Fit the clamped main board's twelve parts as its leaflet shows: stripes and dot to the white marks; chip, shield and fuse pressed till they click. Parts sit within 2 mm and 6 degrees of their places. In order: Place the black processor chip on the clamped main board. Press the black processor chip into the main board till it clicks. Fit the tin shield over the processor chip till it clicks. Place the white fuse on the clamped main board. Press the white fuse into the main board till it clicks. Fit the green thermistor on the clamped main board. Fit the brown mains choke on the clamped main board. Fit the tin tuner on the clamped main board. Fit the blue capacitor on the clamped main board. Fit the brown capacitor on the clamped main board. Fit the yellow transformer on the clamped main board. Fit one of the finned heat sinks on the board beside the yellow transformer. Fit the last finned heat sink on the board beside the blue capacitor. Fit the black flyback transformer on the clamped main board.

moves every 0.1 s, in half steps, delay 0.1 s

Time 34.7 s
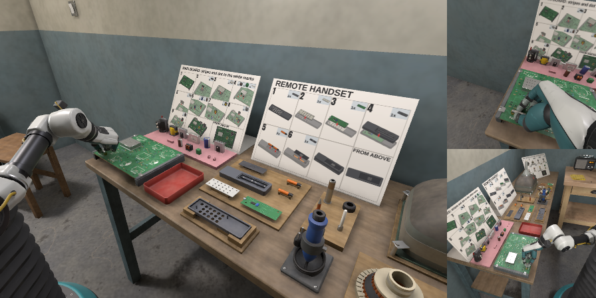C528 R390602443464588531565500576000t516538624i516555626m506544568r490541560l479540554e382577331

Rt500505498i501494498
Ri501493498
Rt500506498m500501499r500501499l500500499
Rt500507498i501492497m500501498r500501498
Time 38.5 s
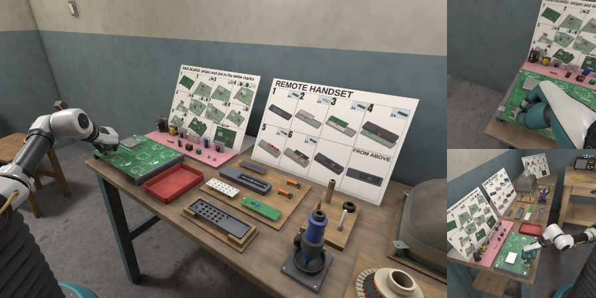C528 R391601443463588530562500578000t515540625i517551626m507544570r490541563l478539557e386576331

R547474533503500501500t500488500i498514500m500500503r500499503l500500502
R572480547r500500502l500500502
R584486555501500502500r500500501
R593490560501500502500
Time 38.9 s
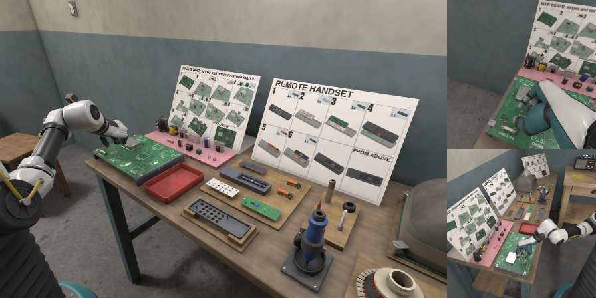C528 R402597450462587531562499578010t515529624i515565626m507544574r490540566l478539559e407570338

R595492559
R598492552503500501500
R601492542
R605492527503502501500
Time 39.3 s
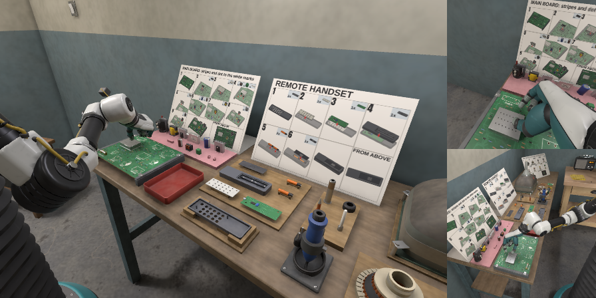C528 R422596462461586531562500579011t515528624i515565626m507544574r490540566l478539560e423560347

R608494513503502501500
R608494496503500501500
R609494481503500501500
R604494465
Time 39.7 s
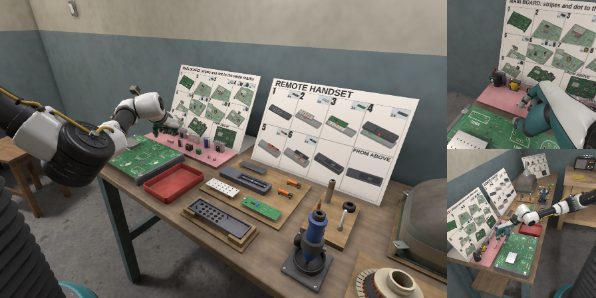C528 R444595464459585532562500579011t515528624i515565626m507544574r490540566l478539560e436547348

R602496453501500502500
R595496447501500502500
R592496444
R584500447
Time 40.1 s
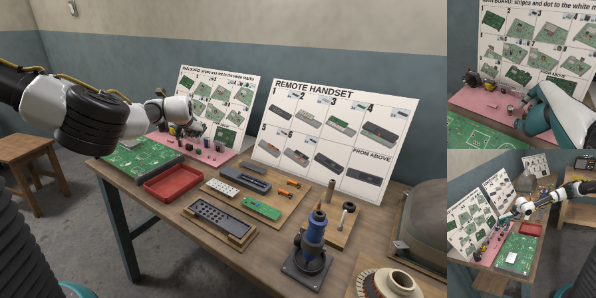C528 R465595455458584533562500579011t515528624i515565626m507544574r490540566l478539560e447528346

R576502453501500502500
R557506465
R534510478501500502500
R514510486
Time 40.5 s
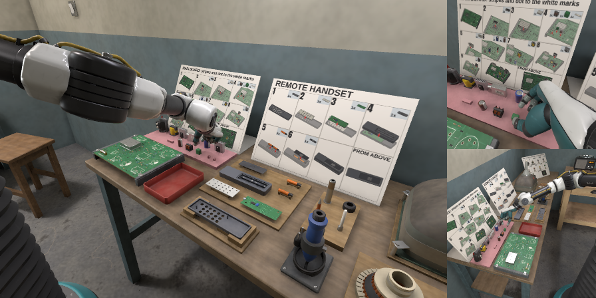C528 R480597447457584534562500579011t515528624i515565626m507544574r490540566l478539560e449523348

hold
hold
hold
hold
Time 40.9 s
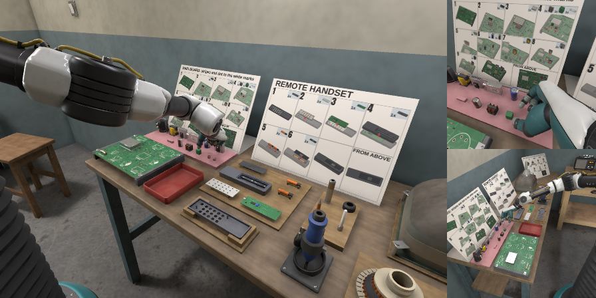C528 R481598446457584534562500579011t515528624i515565626m507544574r490540566l478539560e448523348

hold
hold
R495494498
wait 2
R497496499
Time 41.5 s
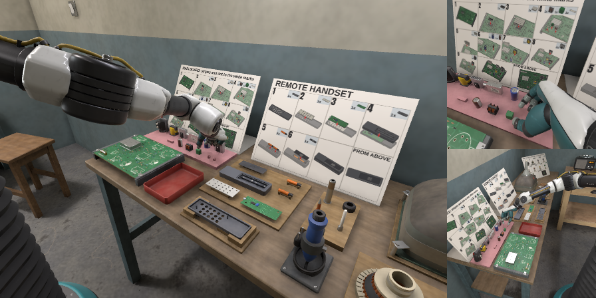C528 R481598446457584534562500578011t515528624i515565626m507544574r490540566l478539560e449523348

hold
R496500501
R491508506500498500500
R487520511500496500500
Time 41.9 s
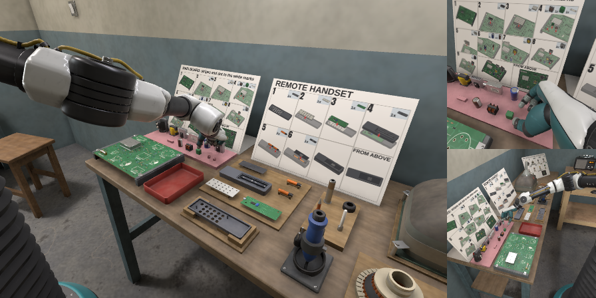C528 R481599446457584534562500579011t515528624i515565626m507544574r490540566l478539560e448525348

R480530514500494500500
R476532516
R479526513
R486514508
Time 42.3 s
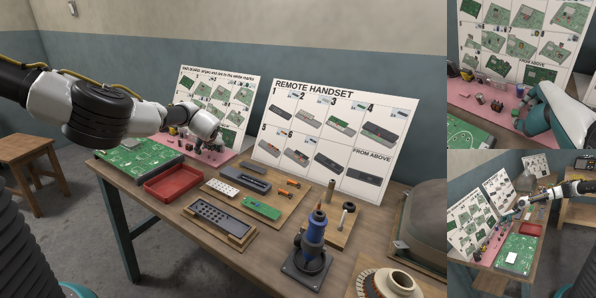C528 R477606449456584532559500581011t515528624i515565626m507544574r490540566l478539560e443536350

R493504503
hold
hold
Rt500503500i500497500
Rt500506500i501494500
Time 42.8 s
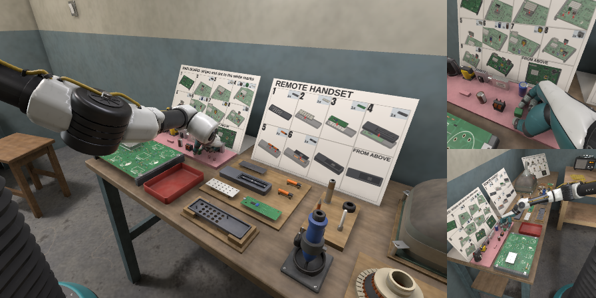C528 R476607450456584532559500580011t515528624i515565626m507544574r490540566l478539560e442537351

Ri501494500
Rt500505500i501494500
Rt500502500
Rt500504498i500495498l500500499
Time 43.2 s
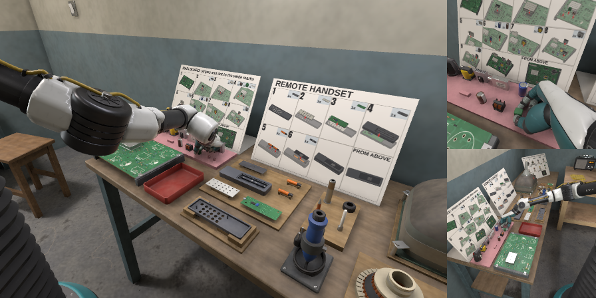C528 R476607450456584532559500580004t515533625i516560626m507544574r490540566l478539560e442537351

Rt501508497i501492497m500500498r500500498l501500498
Rt502512496i502489496m500500497r500500497l501500497
Rm500500497r500500497
Rt501511497m500500497r500500497l501500497
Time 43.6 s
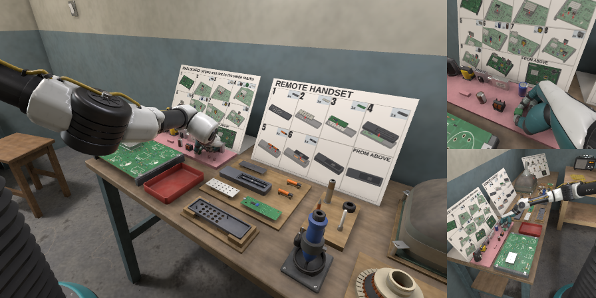C528 R476607450456584532559500580002t515534624i516558625m507544572r490540563l479539557e442537351

Rm500500497r500500497
Rm500500497r500500497l500500498
Rm500500497r500500497l500500498
hold
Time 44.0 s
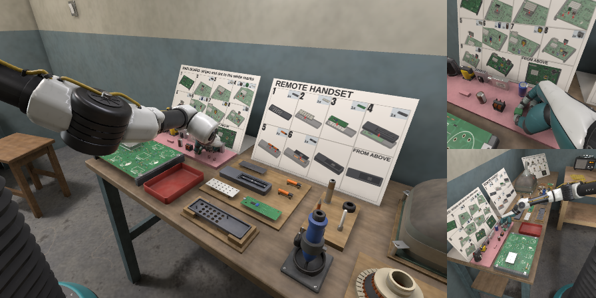C528 R476607450456584532559500580002t515534624i516558625m507544568r490540560l479539554e442537351

R497492499m500500497r500501498l500501498
R497480499
R496464500m500500497r499501498
R486444503
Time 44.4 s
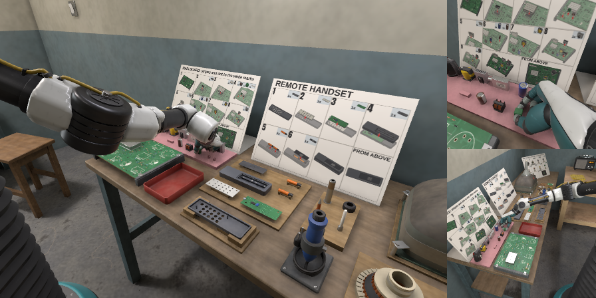C528 R477605450456584532559500580002t515534624i516558625m507544565r490541557l479540552e444534350

R468436511500502500500m500501498r500501499l500501499
R435450521500504500500
R410470529
R393484534r499501499
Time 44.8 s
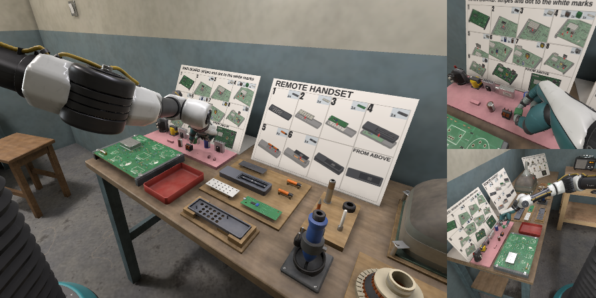C528 R468595453457584533561500580002t515534624i516558625m507545562r490542556l478541551e447527346

R388490533502504499500
R384490527502506499500
R384490518
R383490508500504500500
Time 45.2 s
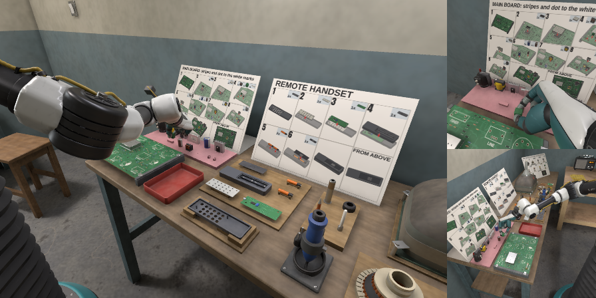C528 R446593459458584534563500578002t515534624i516558625m507545562r490542556l478541551e440541343

R384492494500504500500
R386492478
R390494466502502499500
R392498457500504500500
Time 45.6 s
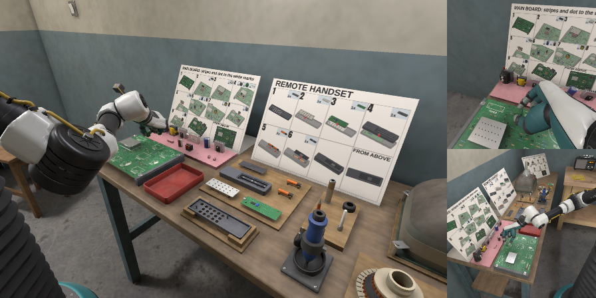C528 R423592457459584535565499576002t515534624i516558625m507545562r490542556l478541551e428555338

R397504451
R411514454500502500500
R430526463500502500500
R458528480
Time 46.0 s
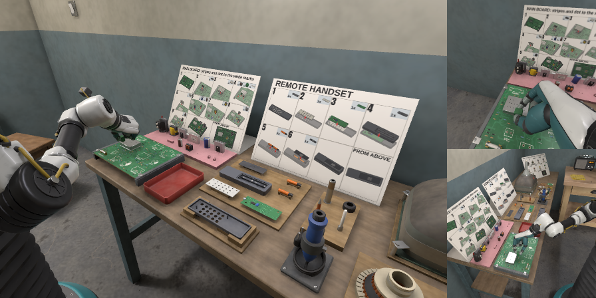C528 R404594447460584537567499574002t515534624i516558625m507545562r490542556l478541551e406569331

R480524493
hold
R498504501
hold
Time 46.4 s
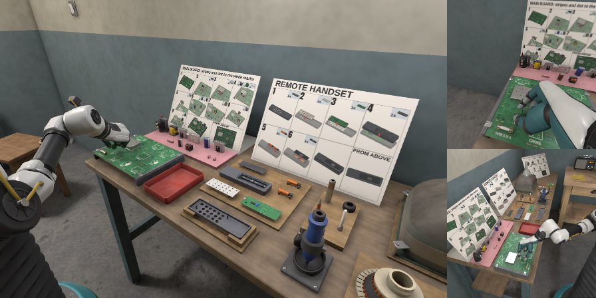C528 R400598446460584537567499574002t515534624i516558625m507545562r490542556l478541551e401571329

hold
hold
Rt502511497r500501500
hold
R501498502
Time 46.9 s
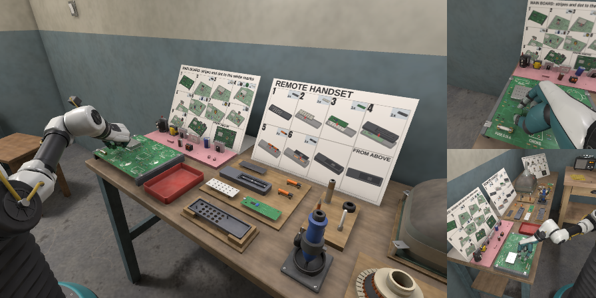C528 R400598446460584537567499574002t515534624i516558625m507545562r490543556l478541551e401571329

hold
hold
hold
R497506499500502500500
R495512498501502502500
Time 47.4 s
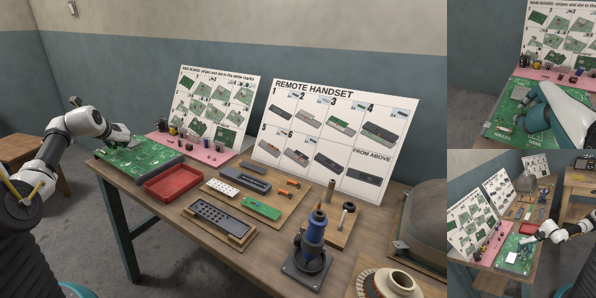C528 R400599446460584537567499574002t515534624i516558625m507545562r490543556l478541551e401571330

R496512500
R498508501
R498506501
R497506499
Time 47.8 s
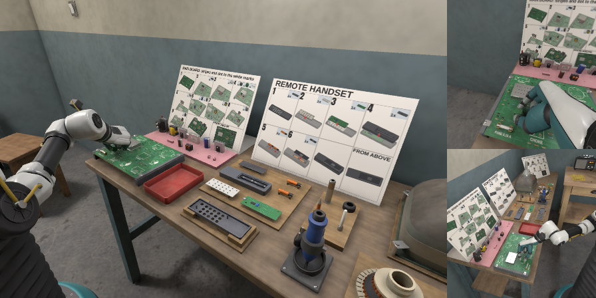C528 R400601446460583537568500574002t515534624i516558625m507545562r490543556l478541551e400572329

R498504501
R498504501
hold
hold
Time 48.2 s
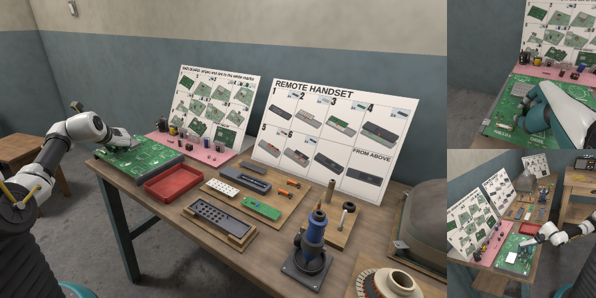C528 R400602446460583537568500574002t515535624i516558625m507545562r490543556l478541551e399572329

R498498501t501505498i501494498
Rt499500500i500499500
Rt500498500i500502500
R498494501t500496500i499504500
R498484501t500495500i499506500m500500502r500499502l500499501
R501470502i499505500m500497504r500500504l501497503
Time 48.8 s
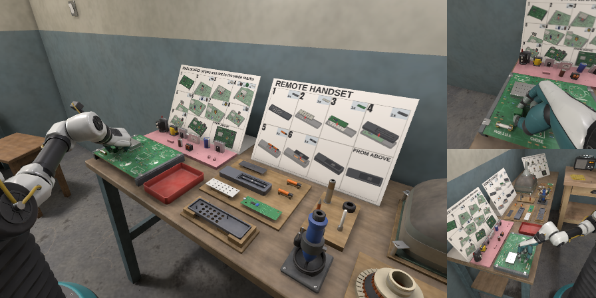C528 R400602446460583537568500574007t515531624i516562626m507545562r490543556l478541551e400572329

R518460508t500498500m500499505r500499504l501498505
R541456516502498499500m499499508
R570466526503498501500r500497504l500500502
R591480533501496502500m500500505r500498505l500500502
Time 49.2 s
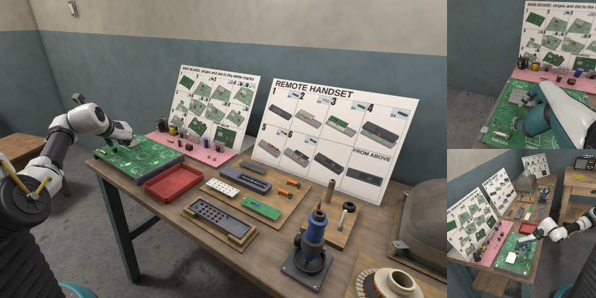C528 R405595448459583538567499574011t515528624i515566626m506543570r490542561l479539556e416564331

R602490535
R603494532501498502500m500501502l501500502
R605498525503498501500r500500501
R606498518503496501500l500500502
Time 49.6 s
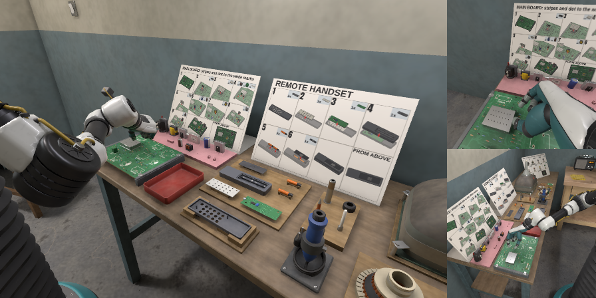C528 R426593455457582537566500576012t515528624i515566626m506544574r490540565l479539558e435546338

R609498508
R610498501500498500500
R605500495500498500500
R603498489503498501500
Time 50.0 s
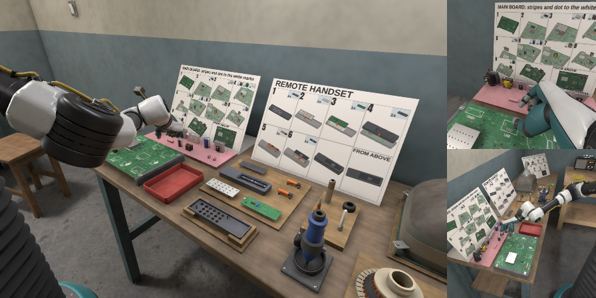C528 R449594457455582536564500577012t515528624i515566626m506544574r490540566l478539560e444533342

R598502487
R592506487
R563512490500498500500
R534514493
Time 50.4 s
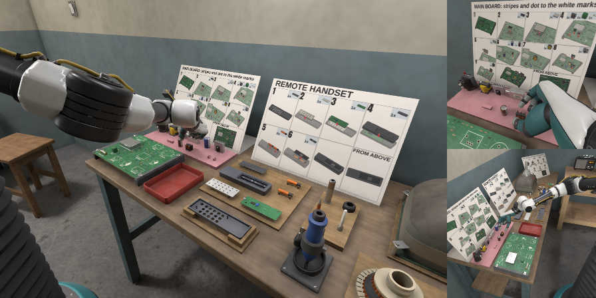C528 R469595455454581537563500578012t515528624i515566626m506544574r490540566l478539560e446529347

R511510496
R501502497
hold
hold
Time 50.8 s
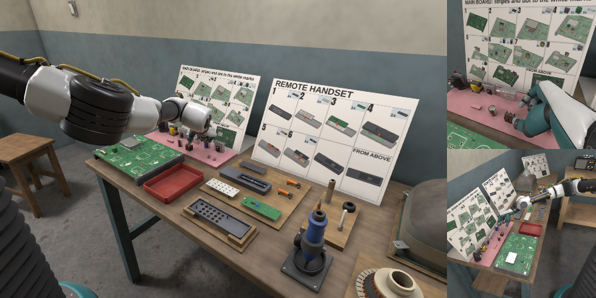C528 R472598454454581537562500578012t515528624i515566626m506544574r490540566l478539560e445531348

hold
hold
R495494498
hold
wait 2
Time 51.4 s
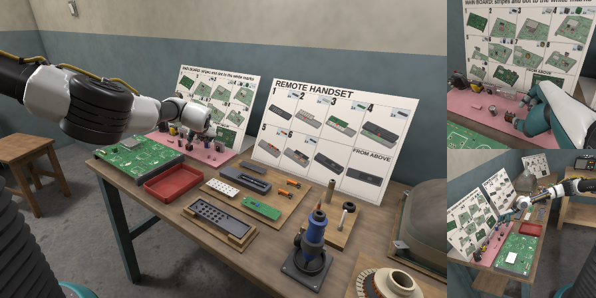C528 R472597454454581537562500578012t515528624i515566626m506544574r490540566l478539560e445531348

R490508502t500497500i500502499
R483518507
R477528513i500502500
R476530516
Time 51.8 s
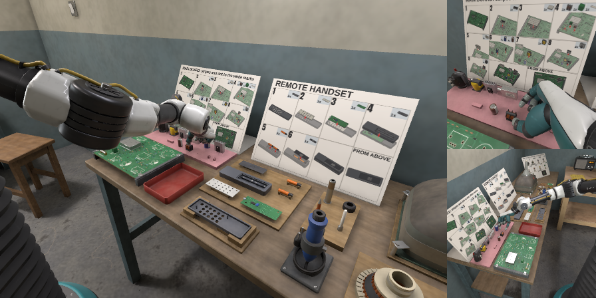C528 R470600455454581537562500578015t515526624i515568625m506544574r490540566l478539560e443537349

R477526513
R484516508498500501500
R491506504
hold
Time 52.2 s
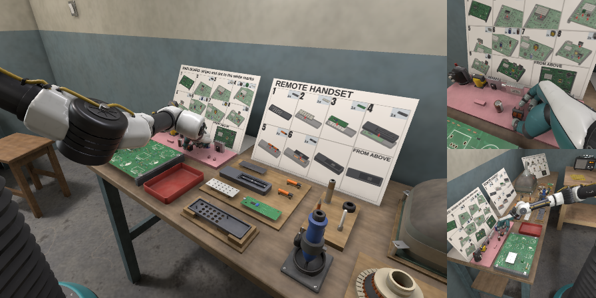C528 R467606458454581536562501578016t515525624i515568625m506544574r490540566l478539560e439543351

hold
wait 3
R499494498
hold
hold
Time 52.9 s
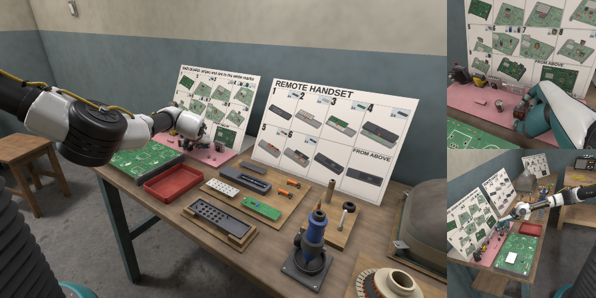C528 R467606458454581536562501578016t515525624i515568625m506544574r490540566l478539560e439543351

hold
R497498499t500505500i500495500
R497500499
Ri500495500
Rt500504500i500495500
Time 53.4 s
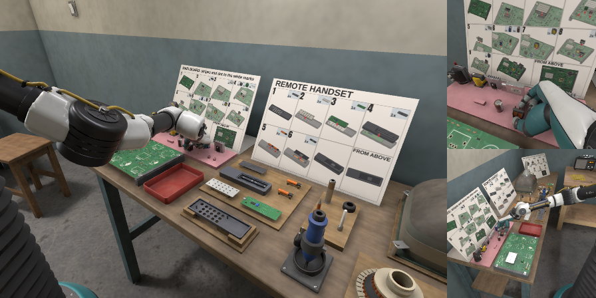C528 R467606458454581536562501578009t515530624i515564625m506544574r490540566l478539560e439543351

Ri500495500
Rt500499500i500499500
Rt500504499i501494498m500499499l501500499
R497494499t501510497i502489496m500500497r500500497l501501497
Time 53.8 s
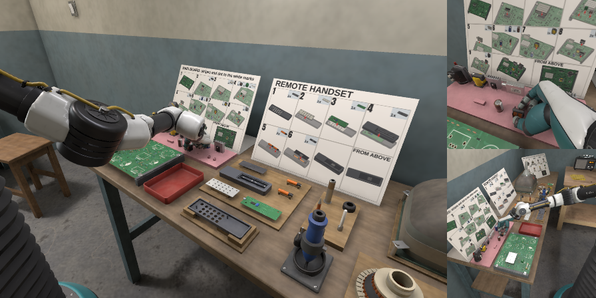C528 R467606458454581536562501578008t515530624i515561626m506544574r490540566l478539559e439543351

R497484499t501515495i502487495
R496470500i502488496m500500497r500500497l501500497
R488452498i502487496m500500497r500500497l501500498
R474440495m500500497l500500498
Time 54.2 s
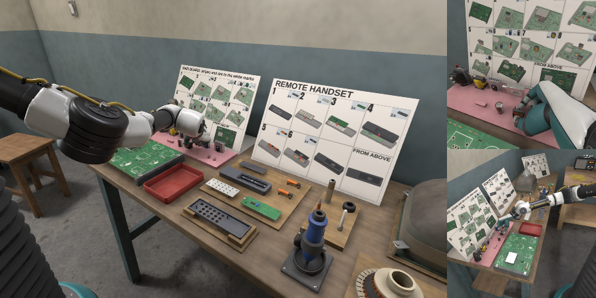C528 R466601458454581536562501578005t515532624i516561625m506544570r490540562l479539556e441539350

R446448494t502513496m500500497r500500497l500500498
R415466491
R396482487m500500497r500501497l500501498
R388490484
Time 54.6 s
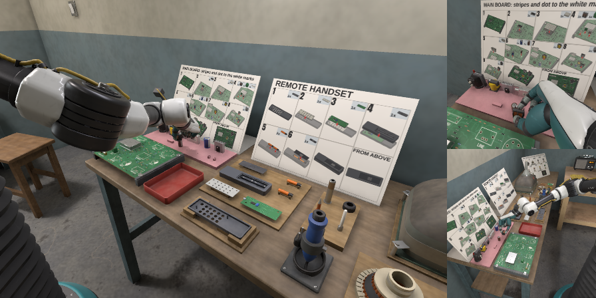C528 R452594456454581536562501578005t515532624i516561625m507544567r490540559l479540553e445532342

R388494478m500500497r500501498l500501498
R389496469
R392496461m500501498r500501499l500501499
R396496455
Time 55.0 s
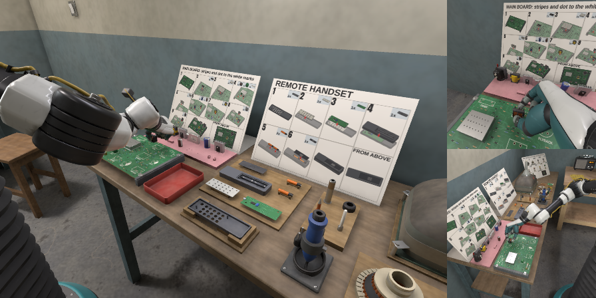C528 R430594450454581536563501578006t515532624i516561625m507545564r490541557l478541551e442535335

R401496447
R405500441m500500499r499501499
R418506444
R432512454
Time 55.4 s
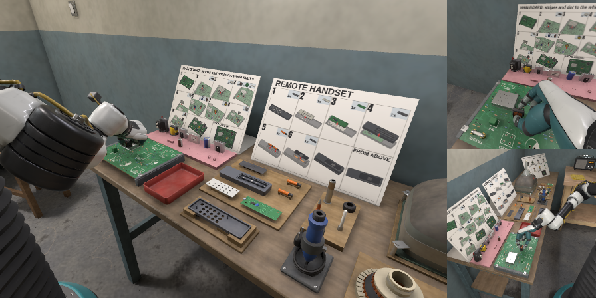C528 R411594438454581536563500578006t515532624i516561625m507545563r490542556l478542551e435541324

R457516474
R478518489500500500500
R493512498
hold
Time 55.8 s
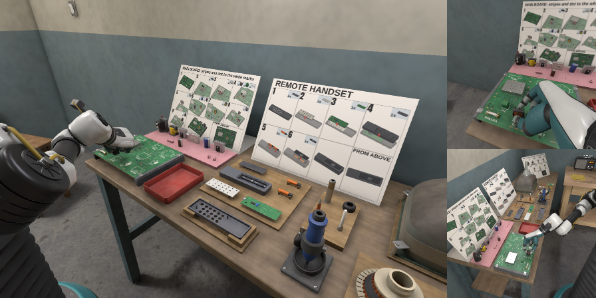C528 R406598435454581537563500578006t515532624i516561625m507545562r490542556l478542551e426550318

hold
hold
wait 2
R497500503
hold
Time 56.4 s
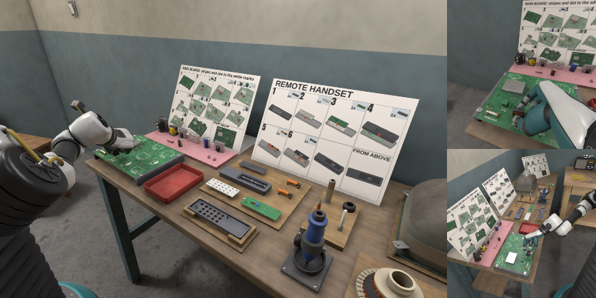C528 R406598435454581536563500578006t515532624i516561625m507545562r490542556l478542551e426550319

hold
hold
R500504500500506500500
R500510500500510500500
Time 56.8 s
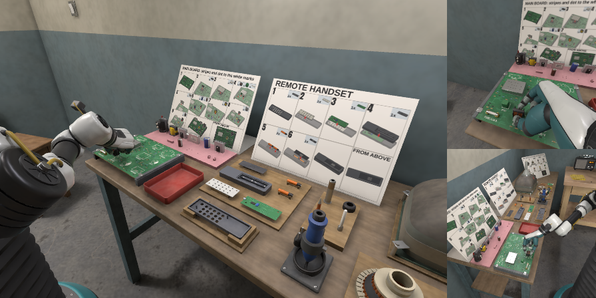C528 R406598435454581537563500578006t515532624i516561625m507545562r490542556l478542551e424551318

R498512501
R496510501
R499506503
R498506501
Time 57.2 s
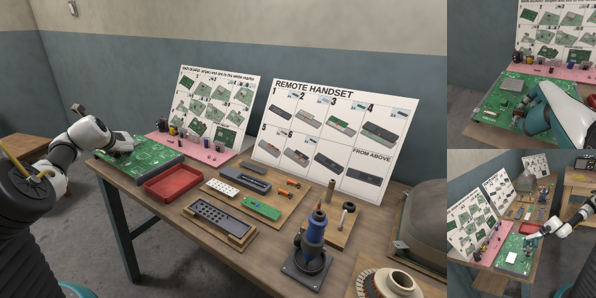C528 R406601435456581539566500575006t515532624i516561625m507545562r490542556l478542551e420555318

R498504501
R498504501
hold
R498500501
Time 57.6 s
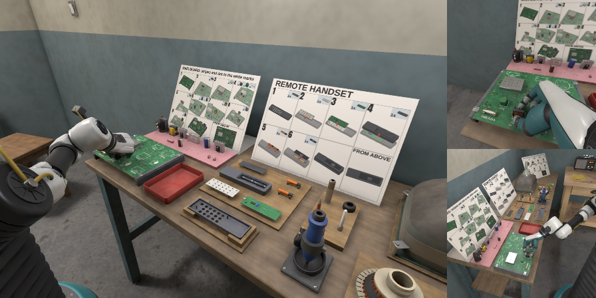C528 R406602435456581539566500575006t515532624i516561625m507545562r490542556l478542551e419556318

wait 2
Rt501507499i501493498
R498498501t499500500i500499500
Rt500498500i500502500
R496496501t500496500i500504500
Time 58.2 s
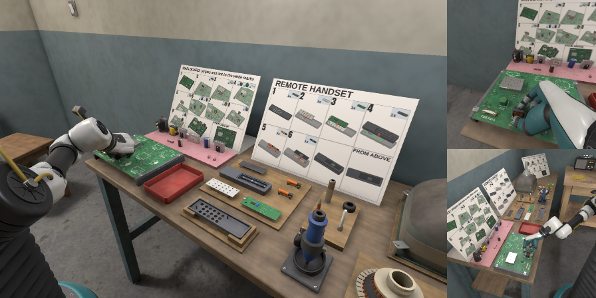C528 R406602435456581538566500575008t515530624i515562626m507545562r490542556l478542551e419556318

R496486501t500495500i499507500m500500502r500499502l500499501
R500470504m500497504r501497503l500500503
R508452516t500498500i500503500m500500505r500499506l500499503
R521438532499498498500m500498505r500500504l501498506
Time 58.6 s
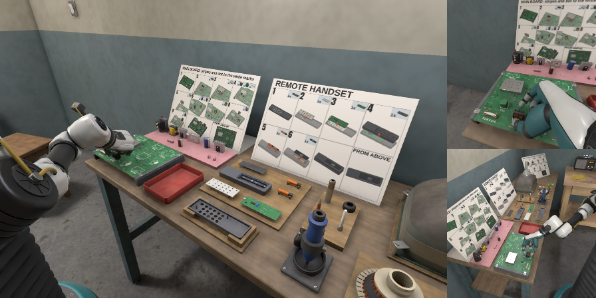C528 R407597436456581539566500575015t515526624i515569626m507543566r490540560l478541554e425551319

R539446555499498496500m499500507r500500503
R555462575496498495500r500500502l500500503
R564478586496498495500r500500502l500500502
R568486585498498494500m500501502r500500502
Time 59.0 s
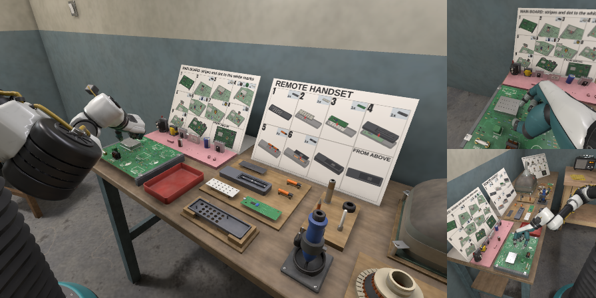C528 R417589450457583536565500576016t515525624i515569626m506543573r490540563l478539559e436545333

R574494578498500494500r500500502l501500501
R582496571498500494500r500500502
R588496560499498496500
R596494548496498495500
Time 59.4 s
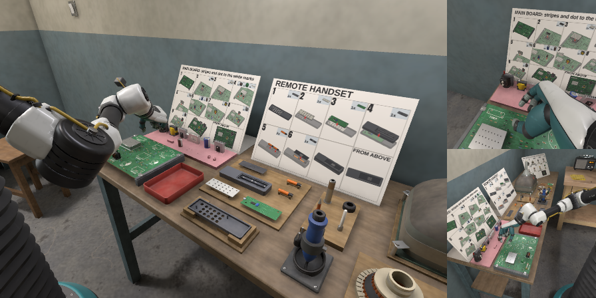C528 R434588464459585534564500577016t515525624i515569626m506544574r490540566l479539560e434549347

R601494533
R605494521498500494500
R608498511498500494500
R606500507498500494500
